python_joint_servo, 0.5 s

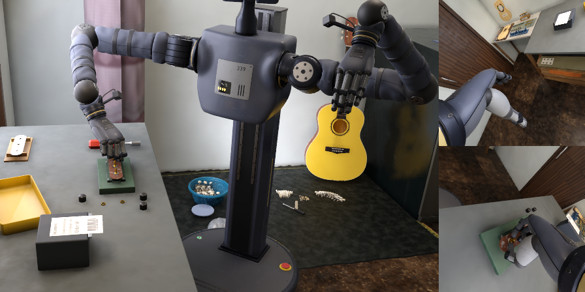R joints 104 70 -122 115 115 -43 -48, 434 -238 36, 0 0 -100, 25 97 0, 6, tips 18 32 107, 18 62 108, 7 44 74, -10 40 66, -21 39 60. L joints 23 92 26 118 97 -99 29, 374 410 347, 0 0 -100, -100 0 0, 96, tips 15 12 123, 21 -106 124, 4 -106 125, -13 -107 122, -28 -104 102. Torso joints 588. Camera 1607 669 740, -83 -39 -40, -45 89 6
right.servo_j([1.821, 1.227, -2.121, 2.000, 2.002, -0.746, -0.830])
right.gripper.move(0.006)
right.move_thumb(0.018, 0.032, 0.107)
right.move_index(0.018, 0.062, 0.108)
right.move_middle(0.007, 0.044, 0.074)
right.move_ring(-0.010, 0.040, 0.066)
right.move_little(-0.021, 0.039, 0.060)
left.servo_j([0.397, 1.601, 0.447, 2.052, 1.690, -1.733, 0.501])
left.gripper.move(0.096)
left.move_thumb(0.015, 0.012, 0.123)
left.move_index(0.021, -0.106, 0.124)
left.move_middle(0.004, -0.106, 0.125)
left.move_ring(-0.013, -0.107, 0.122)
left.move_little(-0.028, -0.104, 0.102)
torso.move(0.588)

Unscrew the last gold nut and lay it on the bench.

right.servo_j([1.768, 1.331, -2.060, 2.255, 1.151, -0.708, 0.437])
right.move_thumb(0.018, 0.031, 0.107)
right.move_ring(-0.010, 0.040, 0.065)
right.move_little(-0.021, 0.039, 0.059)
left.servo_j([0.395, 1.623, 0.444, 2.040, 1.705, -1.720, 0.498])
torso.move(0.583)
